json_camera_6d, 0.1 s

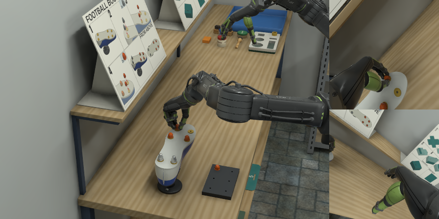R 274 -262 1900, 0 87 49, -92 -19 34, 96, tips 15 -12 123, 21 106 124, 4 106 125, -13 107 122, -28 104 102. L 43 54 1781, 0 87 49, 85 26 -45, 7, tips 14 -34 125, 24 -57 126, 6 -55 126, -10 -43 56, -22 -41 51. Base. Camera 1074, 0 -87 -49
{"right": {"position": [0.274, -0.262, 1.900], "rotation": [-0.393, 0.455, -0.799, -0.920, -0.191, 0.343], "gripper": 0.096, "thumb": [0.015, -0.012, 0.123], "index": [0.021, 0.106, 0.124], "middle": [0.004, 0.106, 0.125], "ring": [-0.013, 0.107, 0.122], "little": [-0.028, 0.104, 0.102]}, "left": {"position": [0.043, 0.054, 1.781], "rotation": [0.522, -0.418, 0.744, 0.853, 0.256, -0.455], "gripper": 0.007, "thumb": [0.014, -0.034, 0.125], "index": [0.024, -0.057, 0.126], "middle": [0.006, -0.055, 0.126], "ring": [-0.010, -0.043, 0.056], "little": [-0.022, -0.041, 0.051]}, "base": [0.000, 0.000, 0.000]}

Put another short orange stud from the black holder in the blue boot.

{"right": {"position": [0.274, -0.262, 1.899], "rotation": [-0.393, 0.455, -0.799, -0.920, -0.191, 0.343], "gripper": 0.096, "thumb": [0.015, -0.012, 0.123], "index": [0.021, 0.106, 0.124], "middle": [0.004, 0.106, 0.125], "ring": [-0.013, 0.107, 0.122], "little": [-0.028, 0.104, 0.102]}, "left": {"position": [0.044, 0.054, 1.781], "rotation": [0.777, -0.308, 0.550, 0.630, 0.382, -0.676], "gripper": 0.000, "thumb": [0.016, -0.050, 0.120], "index": [0.022, -0.049, 0.123], "middle": [0.006, -0.048, 0.123], "ring": [-0.010, -0.043, 0.057], "little": [-0.022, -0.041, 0.051]}, "base": [0.000, 0.000, 0.000]}
